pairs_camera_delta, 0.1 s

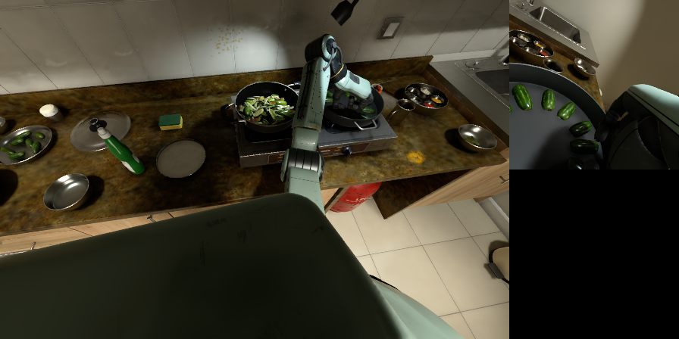R 352 -224 738, 18 52 83, 96 10 -26, 16, tips 22 32 129, 23 80 131, 9 52 82, -13 49 73. Base. Head 76 58. Camera 1526, 0 -53 -85

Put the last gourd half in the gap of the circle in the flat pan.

position x=+19 y=-14 z=-33 rotation rx=+5.0 ry=+4.1 rz=+1.0 grip=-1 thumb thumb_x=+0 thumb_y=+0 thumb_z=+0 index index_x=+0 index_y=+0 index_z=+0 middle middle_x=-1 middle_y=+0 middle_z=+7 ring ring_x=+0 ring_y=-1 ring_z=+6 | base forward=+0 left=+0 turn_left=+0.0
